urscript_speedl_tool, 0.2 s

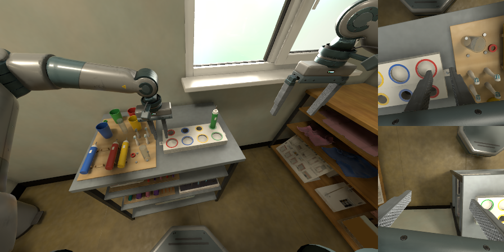R 380 284 366, 0 100 0, -100 0 -1, 128. L -129 439 384, 2 100 2, -99 2 -15, 37. Base. Camera 1323, 0 70 71, 100 0 0

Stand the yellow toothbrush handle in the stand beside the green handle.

speedl(in_tool([0.000, 0.000, 0.000, 0.00, 0.00, 0.00]), a=5) # right
rq_move(0) # right
speedl(in_tool([0.018, 0.235, -0.007, -0.01, 0.68, -0.05]), a=5) # left
rq_move(182) # left
set_base([0.000, 0.000, 0.00])
